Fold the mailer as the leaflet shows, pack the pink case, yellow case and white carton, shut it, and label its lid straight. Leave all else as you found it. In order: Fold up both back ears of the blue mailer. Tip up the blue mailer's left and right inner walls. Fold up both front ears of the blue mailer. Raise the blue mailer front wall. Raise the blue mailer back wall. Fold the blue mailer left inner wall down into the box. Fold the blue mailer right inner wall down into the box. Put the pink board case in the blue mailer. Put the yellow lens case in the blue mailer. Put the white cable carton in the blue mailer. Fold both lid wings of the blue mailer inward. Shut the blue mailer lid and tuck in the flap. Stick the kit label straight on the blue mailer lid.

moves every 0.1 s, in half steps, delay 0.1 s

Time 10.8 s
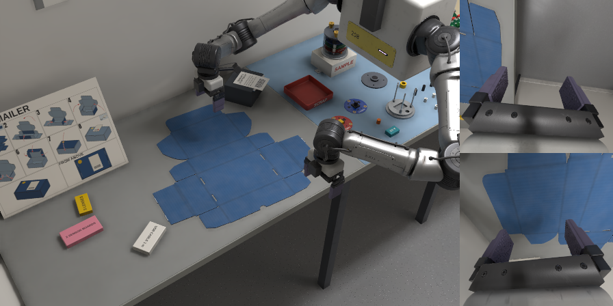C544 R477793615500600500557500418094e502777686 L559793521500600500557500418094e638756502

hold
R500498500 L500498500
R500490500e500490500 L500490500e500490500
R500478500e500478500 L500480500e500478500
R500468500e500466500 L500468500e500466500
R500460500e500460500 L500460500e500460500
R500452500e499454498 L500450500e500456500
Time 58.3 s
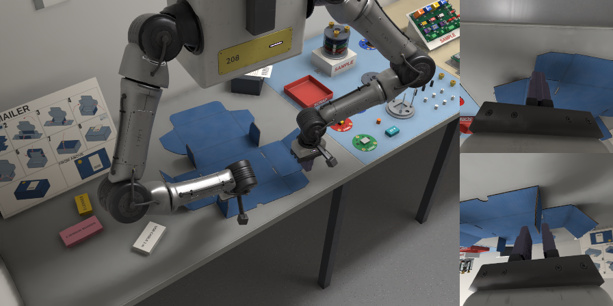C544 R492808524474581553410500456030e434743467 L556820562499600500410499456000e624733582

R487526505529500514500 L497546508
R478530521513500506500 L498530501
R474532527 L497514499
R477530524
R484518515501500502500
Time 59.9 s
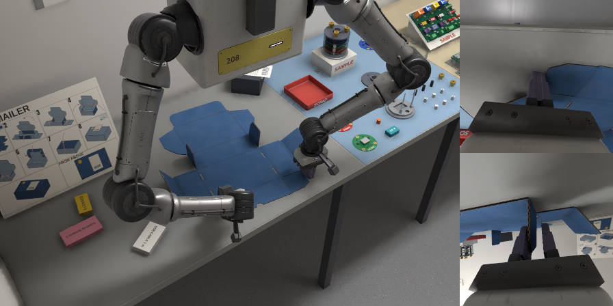C544 R486817528468567567410500457012e434746471 L556828563500600500410500456000e621736582

hold
hold
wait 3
L495506498500500500500
L490504496
L489504494
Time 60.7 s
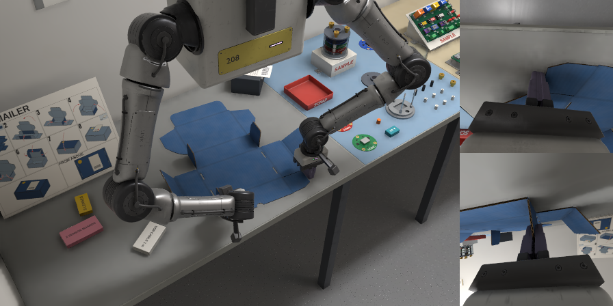C544 R486817528468567567410500457002e434746471 L556828563500600500410500456000e621736581

L486502493
L489500494
L490496496
L494490496
L497484497
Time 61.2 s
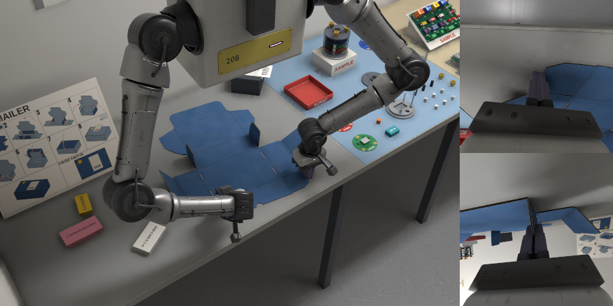C544 R486817527468567567410499457002e434746471 L555828563500600500410500456000e621736581

L497478497
L492474497
L490468496
L486466493
L481464490
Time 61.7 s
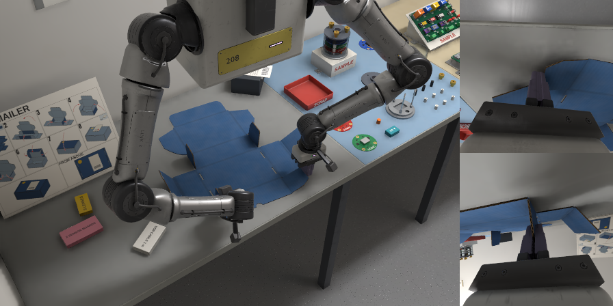C544 R486817528467567567410499457002e434746471 L554822562500600500410500456000e622735581

L475464486
L467468483
L460474479
L449484475
L441496470
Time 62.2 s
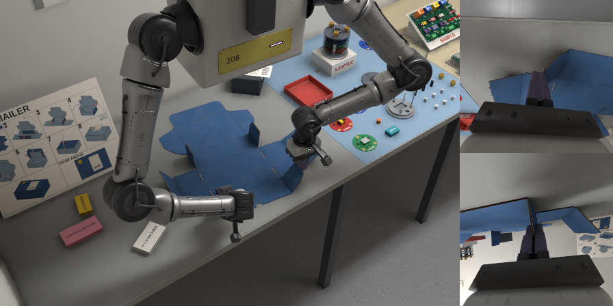C544 R486817528467567567410499457002e434746471 L547813559500600500410500456000e619738577

L441502472
L445504475
L447512476
L452522476
L460530481
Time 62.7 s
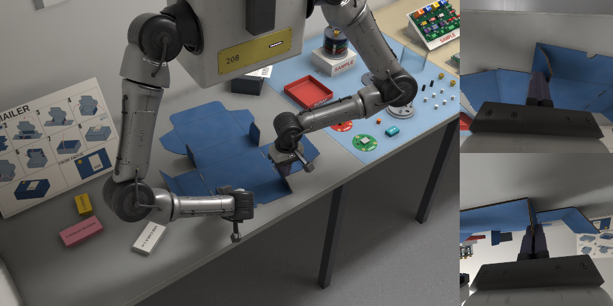C544 R486817528468567567410500457002e434746471 L533815552500600500410500456000e608746570

L468536485
L477538490
L484536493
L491530495
L497526497
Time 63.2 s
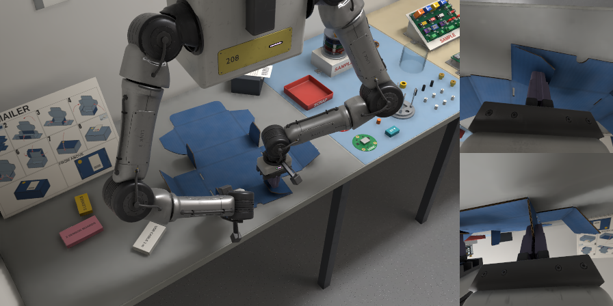C544 R486817528468567567410500457002e434746471 L526824549500600500410500456000e601750567

hold
L500508500
L503490501
L505466502
L516442507
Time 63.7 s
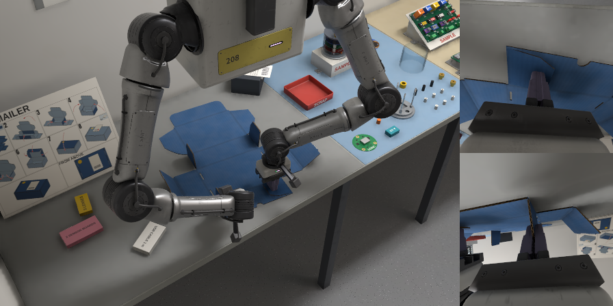C544 R486817528468567567410500457002e434746471 L526824549500600500410499456000e602750567

L523432510
L532430511
L536434509
L535444506
L527458504
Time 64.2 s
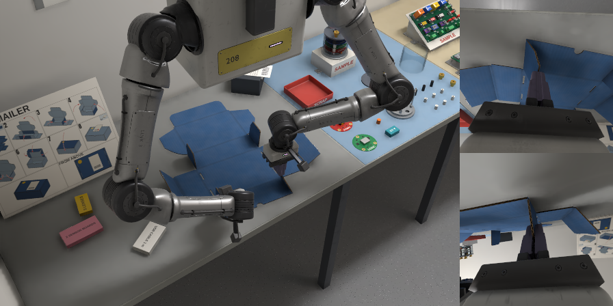C544 R486817528468567567410500457002e434746471 L533807551499600500410499456000e612743570

L513476501e517486495
L504492500
hold
hold
hold
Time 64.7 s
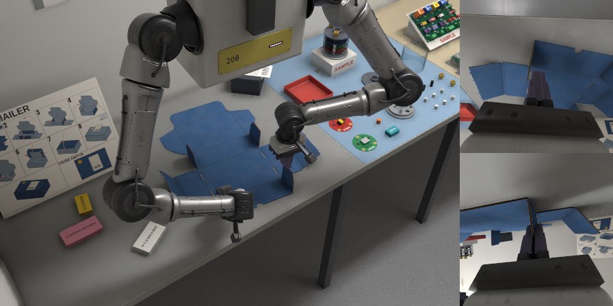C544 R486817528468567567410500457002e434746471 L536803551500600500410499456000e614742569

hold
R499498503492500497500 L497498510504484499540
R496494506484500493500 L495496519506468498540
R494492511476500488500 L489494532509448496540
R491492516468500485500 L488492539511436496540
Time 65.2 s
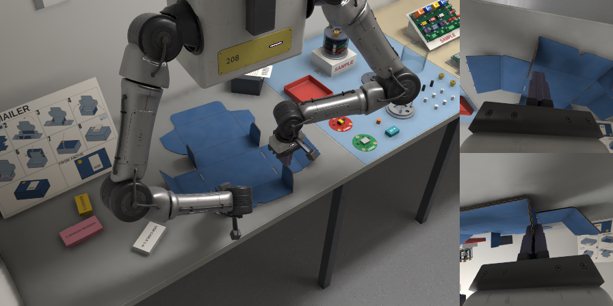C544 R485816529471575560410500457002e432745471 L535803555501600504421503439000e612744574

R491492521458500480500 L485490543513428495540
R488492524450500477500 L485490545515426494540
R487492527445498475500 L485492545515426494540
R488496529442500473500 L485494545513426495540
R488500529442500473500 L485496545513426495534
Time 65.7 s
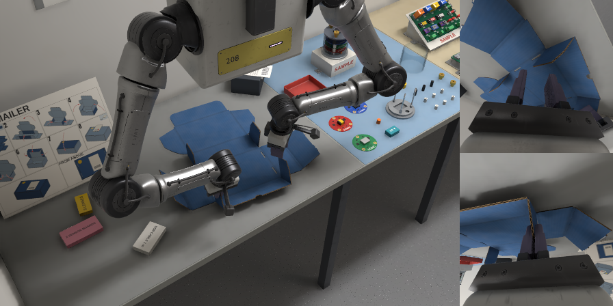C544 R483813535489597523410500457002e425747477 L531800566499599516475515404043e606747591

R488504529440500474500 L485498545515426494500
R488508529440498474500 L487500542513428495500
R488510529440498472500 L485500538511434496500
R487514527442500473500 L487500531509446496500
R488516524445500476500 L491500521508462499500
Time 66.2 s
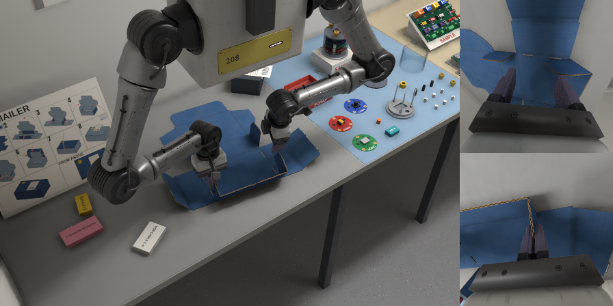C544 R479815542513595472410500457002e422753494 L527800576490597524533526409068e602746606

R490516519451500479500 L496500510504480500500
R493516516458498480500
R496514510469498487500
R498510505479500491500
R499506503490500496500
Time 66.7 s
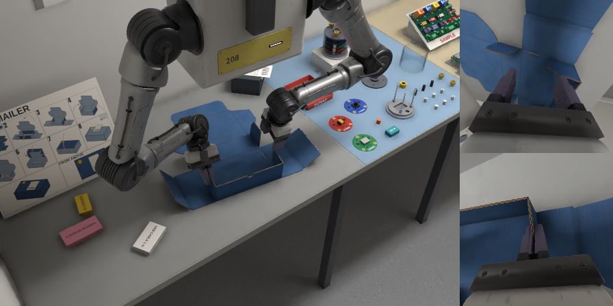C544 R478818546527578444410500457002e424757506 L526800578488596525541528413068e601746609

hold
hold
L502510499499500498500
L504520499
L502526499
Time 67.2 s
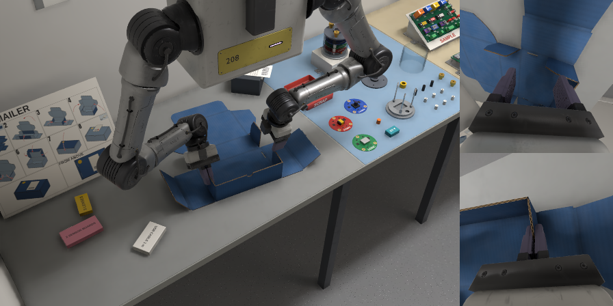C544 R477818546528577442410500457002e424757506 L527802578489596525541527413068e601746609

L502528499
L499522498
L500518500
L500512500
L500510500
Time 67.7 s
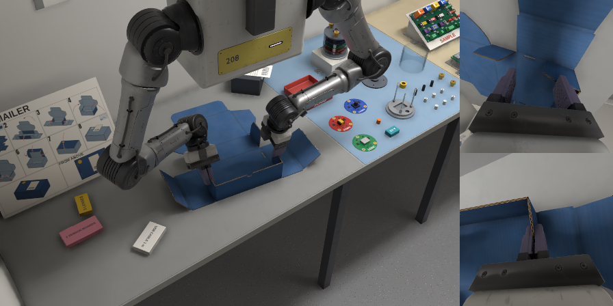C544 R477818546528577442410500457002e424757506 L527807577489596525541527413068e600746608

hold
hold
hold
R500500500501500502528
hold
R500498500
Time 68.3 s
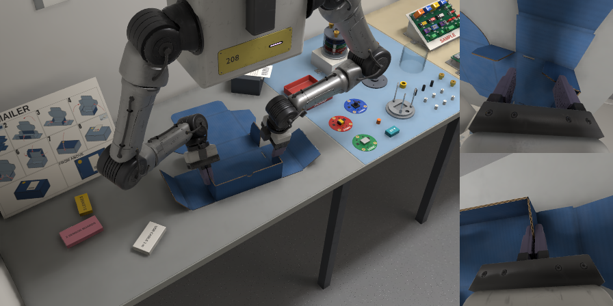C544 R477818546527577442410500457006e424757507 L527807577489596524542526413067e600746608

R499494503
R494482511e487498510
R486468525e470494527
R477458546497500497500e457490554
R472456560491500495500e451484578
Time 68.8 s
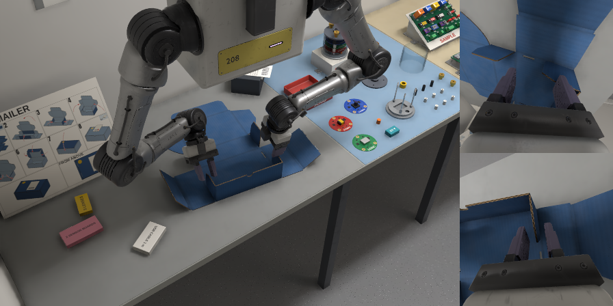C544 R475812551528576442410500457030e419756512 L527807577489596524542526413067e600747608

R462462578484502493500e448480602 L501506502
R457470586478502489500e452472618
R452482590473500487500e461466623
R450490585471500486500e472462619
R458496566474500489500e485468598
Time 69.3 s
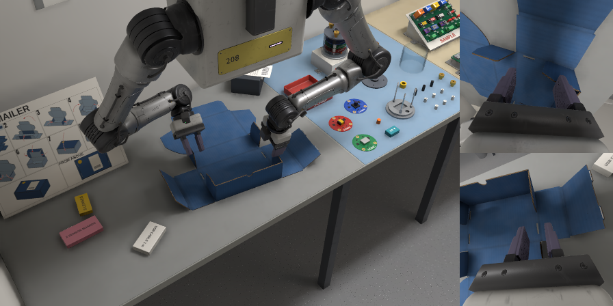C544 R464806572534561428409500458030e408748541 L527807577489596524541526413068e600747608

R467498547482500492500e496474571
R484500524490500496500e500486537
Re501494513
hold
R499500498
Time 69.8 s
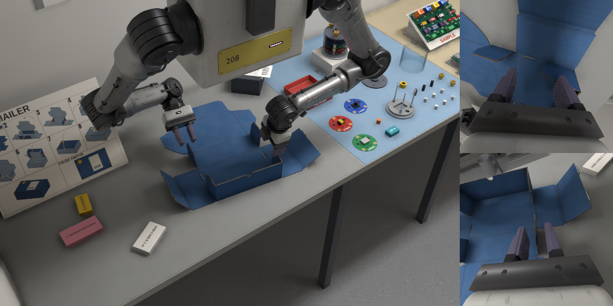C544 R460806579536553423409500458030e407745550 L527807577489596524541526413067e600746608

hold
hold
R504514499490500496500e511502517
R507530497479500491500e527502536
R511540500474500489500e545504549
R511540500473500487500e559504552
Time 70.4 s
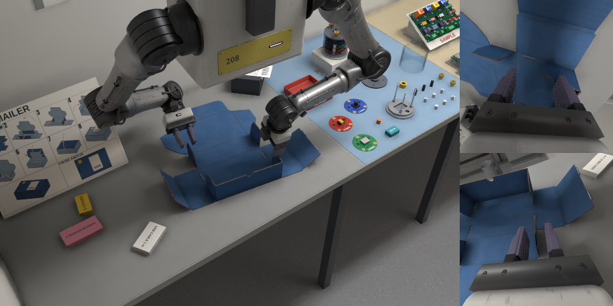C544 R460810578538544418409500458030e412745557 L527807577489596524541526413068e600747608

R509536501474500489500e566504551
R507528502479500491500e563504544
R504518500e541502527
Re514500509
R497500499500500500500
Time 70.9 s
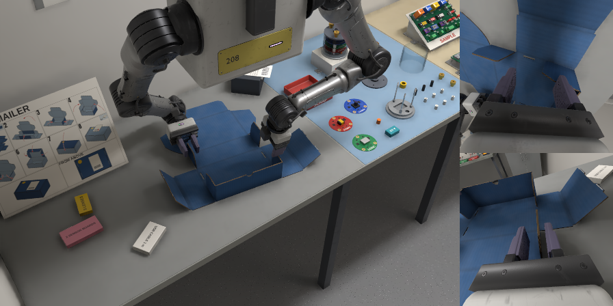C544 R463817579541526413409500458030e424746565 L527807577489596524541527413068e600746608

R497500499
hold
R499500498500500500470
hold
hold
hold
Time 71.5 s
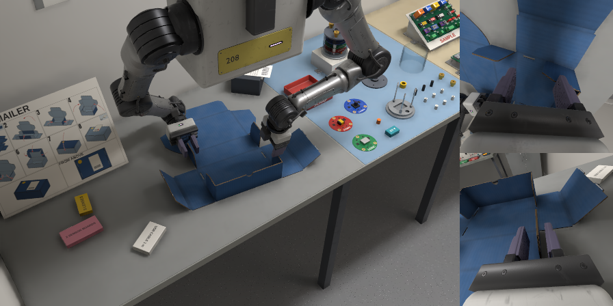C544 R462817579541526413409500458026e424746565 L527807577489596524541526413068e600746608

hold
hold
hold
hold
hold
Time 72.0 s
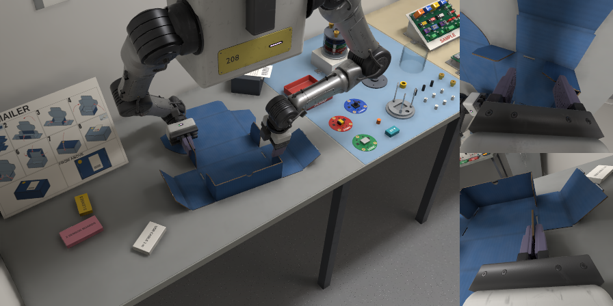C544 R462817579541526413409500458002e424746565 L527807577489596524541526413068e600746608

hold
R503500497506500504500
R503496492514500507500
R506494489526500511500
R507492484534500515500
R509492479542500520500
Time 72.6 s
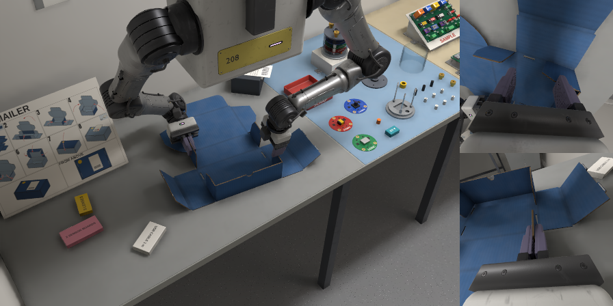C544 R463815577538542418409500458002e414744560 L527807577489596524542526413068e600746608

R511492474550500523500
R512494471555500525500
R513496469558502527500
R513500469558502527500e457490452
R513504467557502525500
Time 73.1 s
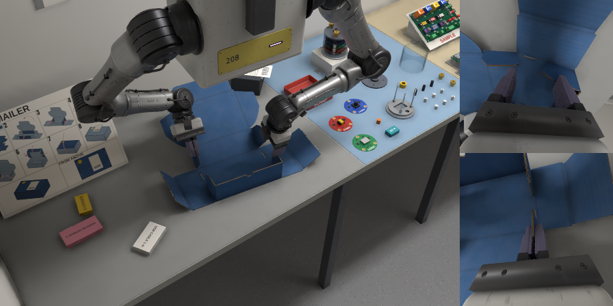C544 R466814571524582448409499458002e398739549 L526807578489596524542527413068e600746608

R515508468557502525500
R513512469558502527500
R514516471555500525500
R513518473553500524500
R510520477547502520500
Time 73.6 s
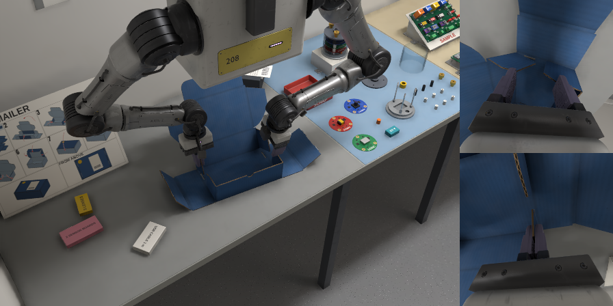C544 R469815564502600496410500457002e397742537 L526807578489596524542527413067e600747608

R507520480540502519500
R505518485529500514500
R504514490518500508500
hold
R501508497501500502500
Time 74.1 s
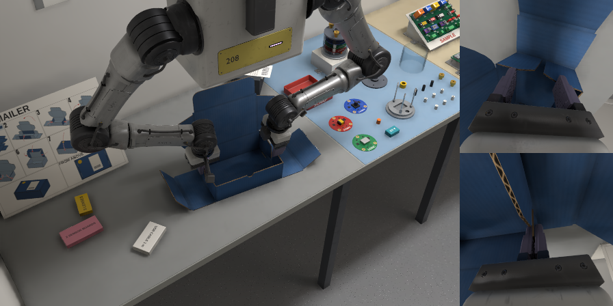C544 R471818561491597521409500458002e401746530 L526807578489596524542527413067e600747608

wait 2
R501506497497502499500
hold
L502508499500502500500
L502512499492502497500
R501508497500500500500 L502516499482500492500
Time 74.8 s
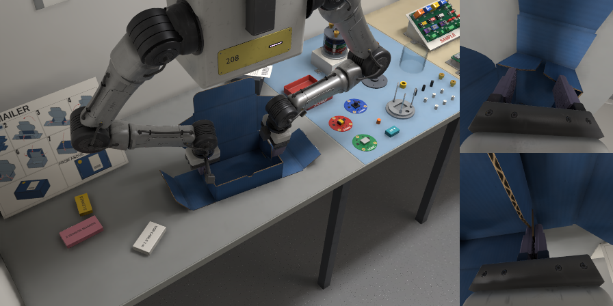C544 R471818561490597521409500457002e401746530 L526807578489597523541526413067e600746609

L502518499477500490500
R500508496501502502500 L502518499478500489500
L502518499481500490500
L504518499486502493500
L503516497490502496500
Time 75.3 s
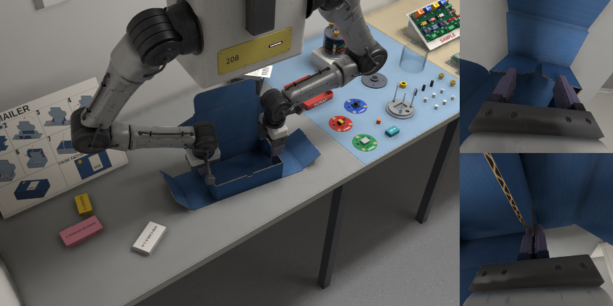C544 R471818561490597522409500458002e401746529 L526810578498600504543505410067e598746613

L504516494492500497500
hold
R501506497497500499500 L503516497499500498500
hold
hold
R499504498496502500540
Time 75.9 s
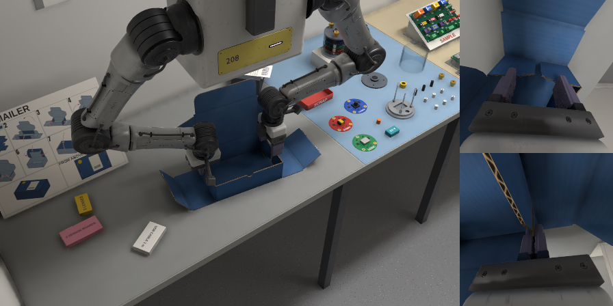C544 R471818561489597523409500458002e401747529 L526810578500600500542500409067e597746614

R501504497496502500540
R501502497497500499540
R501498497497500499540
R502478493497500499540
R501454487495500498540
R498440473484500493532
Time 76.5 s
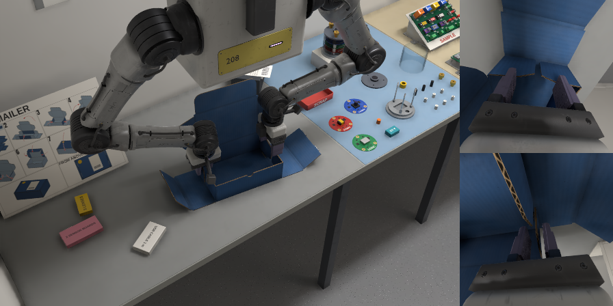C544 R471814559490597522409500458033e400746528 L526810578500600500542500409067e597746614

R487440462474500489500
R468456452471500488500
R444476447471500488500
R422498445482500492500
R408512446
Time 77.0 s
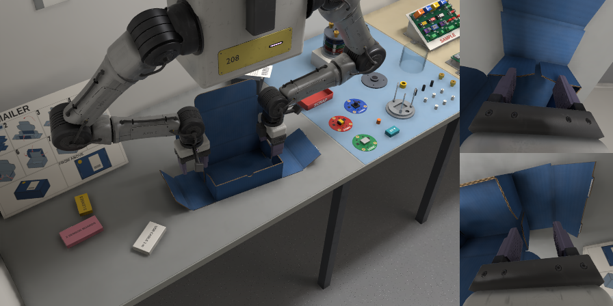C544 R461804548500600501409500457056e387735521 L526810578500600500542500409067e597746614

R406520447
R415526454
R440534468
R462542481
R471542486
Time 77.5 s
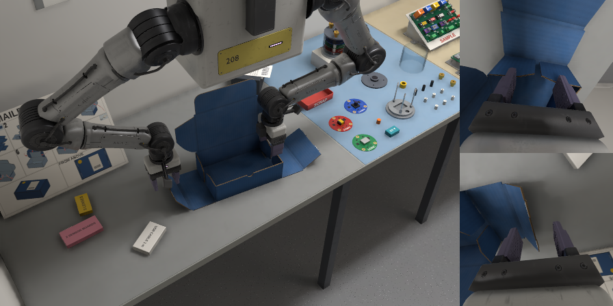C544 R443812538500600500409500458056e379724510 L526810578500600500542500409067e597746614

R465538482
R462540481
R467546483
R478548487
R486544493
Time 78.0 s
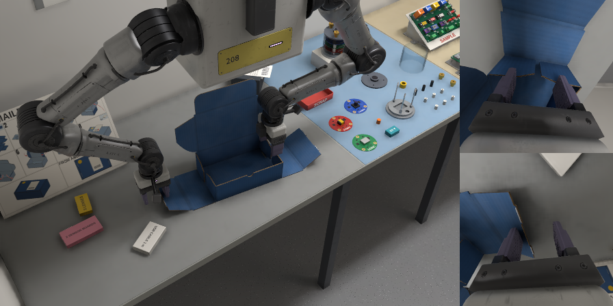C544 R435823535500600500409500458056e379724508 L526810578500600500542500409067e597746614

R494532496
R497516497
R497492497
R493476494
R486466493
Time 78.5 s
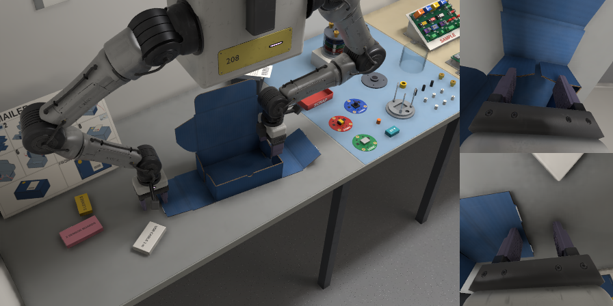C544 R434825534500600500409500458056e379724508 L526810578500600500542500409067e597746614

R481468490
R474482489
R473498487
R481506490
R493508494
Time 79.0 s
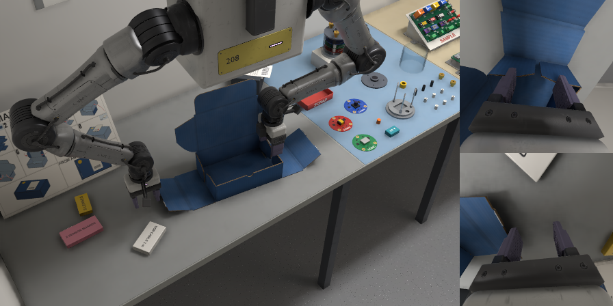C544 R428822532500600500409500458056e376719504 L526810578500600500542500409067e597746614

hold
hold
hold
R512504502498498501500
R521508505
R529502508501498497500
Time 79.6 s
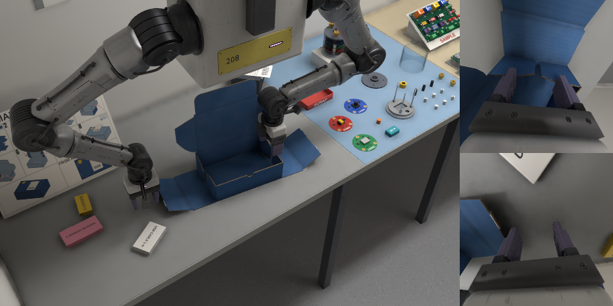C544 R430823532500600500410500457056e377721505 L526810578500600500542500409067e597746614

R528490510503500492500
R530478512506500487500
R536474516508500482500
R542468518511500478500
R547466520513500473500
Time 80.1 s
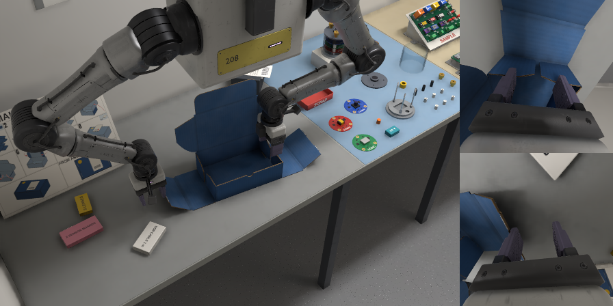C544 R436818534509599504410510457056e376719505 L526810578500600500542500409067e597746614

R547466520514500471500
R547468520514500471500
R552472522514500471500
R557478525515500468500
R562486527515500468500
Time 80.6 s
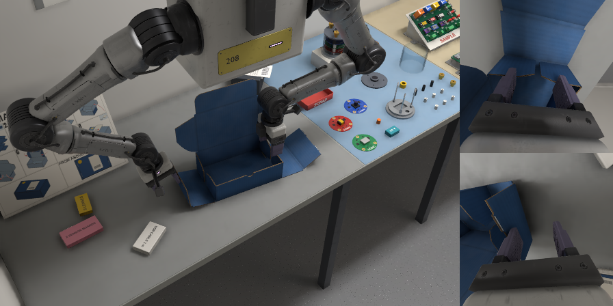C544 R449811541534593516416537460056e376718503 L526810578500600500542500409067e597746614

R566494530513500469500
R566498530512500471500e517532521
R566502530512500476500e521536522
R563504529509500484500
R558504527504500490500
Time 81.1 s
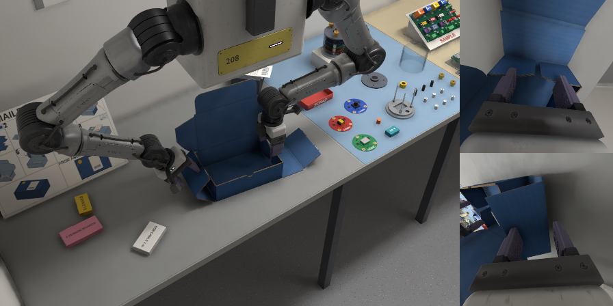C544 R465810548555579526428561466056e381726508 L526810578500600500542500409067e597746614

R549504521
R542504518499498503500
R536506516494500513500
R532508515490500523500
R523510510484500534500
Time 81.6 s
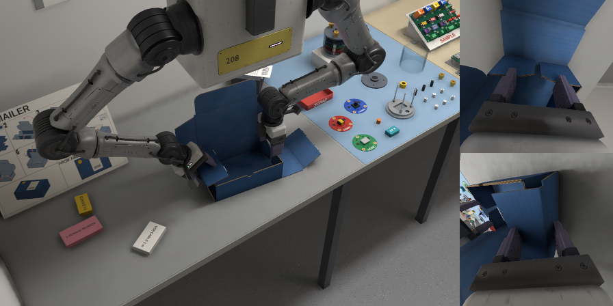C544 R476811554553581525427559465056e388735513 L526810578500600500542500409067e597746614

R515512505478500543500
R507516502476500548500
R504518500477500550500
R502522499477500550500
R501522497478500547500
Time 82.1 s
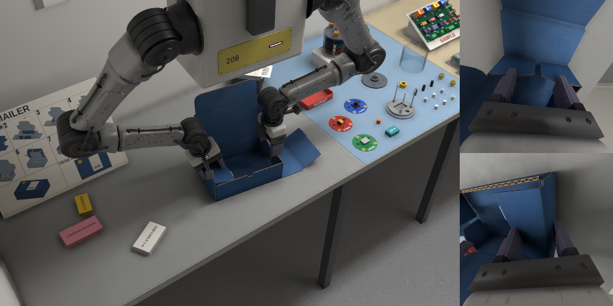C544 R480814555518598508412519457056e400746526 L526810578500600500542500409067e597746614

R499516498485500532500
hold
hold
R499502498
R499502498500500500460
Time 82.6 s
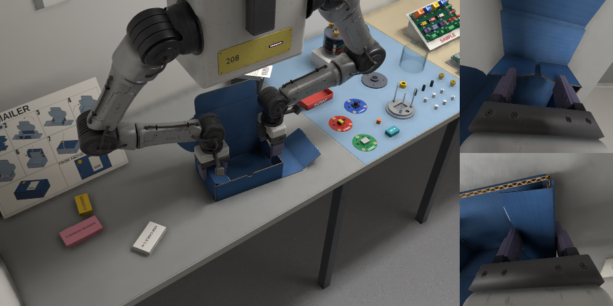C544 R480816555500600500410499457056e405749530 L526810578500600500542500409067e597746614

R497506497500500500460
R496512495500500500460
R491514495
R491516495500500500464
R494518496
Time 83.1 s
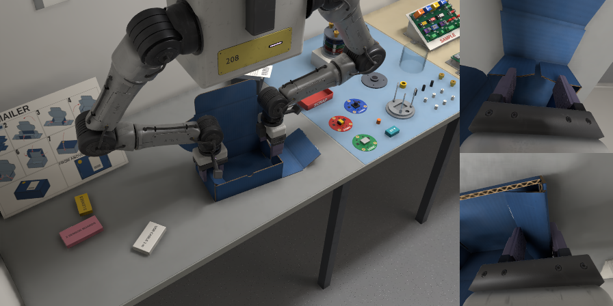C544 R477818554499600499410499457035e404748529 L526810578500600500542500409067e597746614

R495518498
R497520497
R497522497
R494520496e496498501
R492516497
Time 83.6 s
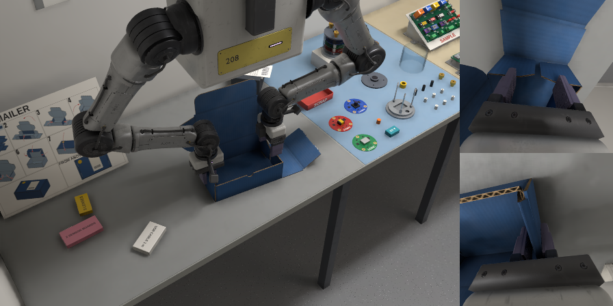C544 R475822553500600500410500457017e403748528 L526810578500600500542500409067e597746614

R492510497
hold
R494506496
hold
hold
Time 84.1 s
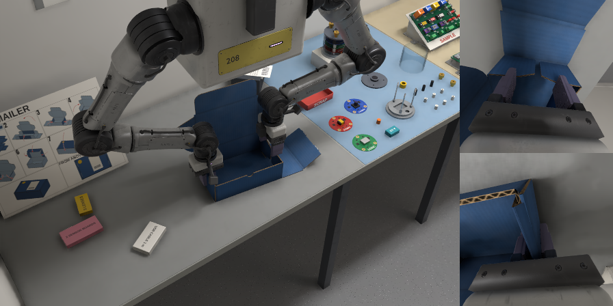C544 R475823553500600500410500457016e403747528 L526810578500600500542500409067e597746614

hold
hold
R499500498500500500500 L499500498500500500500
hold
hold
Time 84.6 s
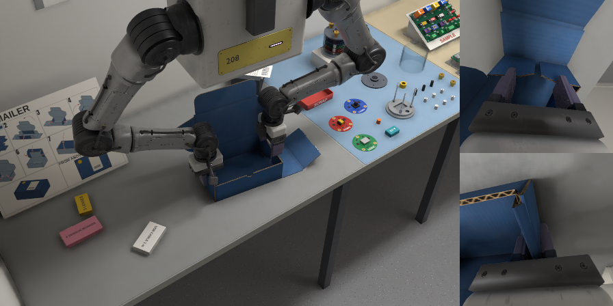C544 R475823553500600500410500457016e403747528 L526810578500600500542500409068e597746614

hold
hold
R497502499500500500492
hold
hold
R498500501498500501500
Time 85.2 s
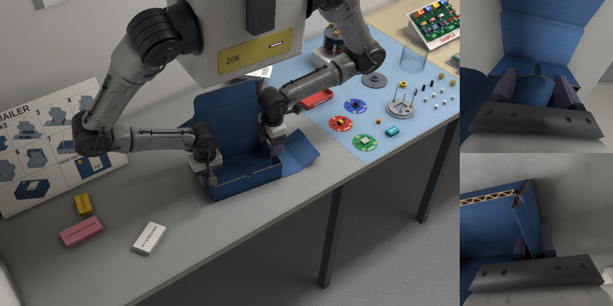C544 R474823553500600500410500457013e402747528 L526810578500600500542500409068e597746614

R500500500
hold
R502502499500500500496
hold
R500500500
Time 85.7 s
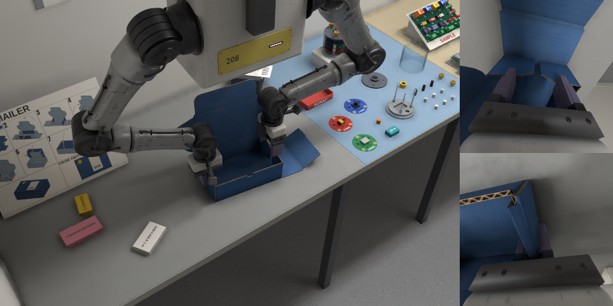C544 R474823553500600500410500457011e402747528 L526810578500600500542500409068e597746614

hold
hold
R500498500500500500496
hold
hold
